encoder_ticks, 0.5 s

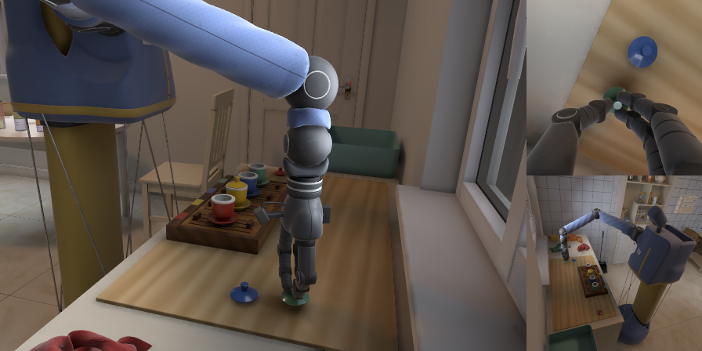R joints 100 66 -123 85 -67 5 -2, 722 -680 61, 0 0 -100, -35 94 0, 2, tips 0 -12 177, 15 14 179, -15 11 178. Torso joints 756. Base. Camera 761 -1348 475, -16 94 -30, 98 18 4
3187,2803,653,3012,1289,2110,2025,2,0,-12,177,15,14,179,-15,11,178,756,0,0,2048

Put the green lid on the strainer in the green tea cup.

3264,2820,667,3145,1211,2093,2126,0,0,-8,175,15,9,177,-15,8,177,754,0,0,2048
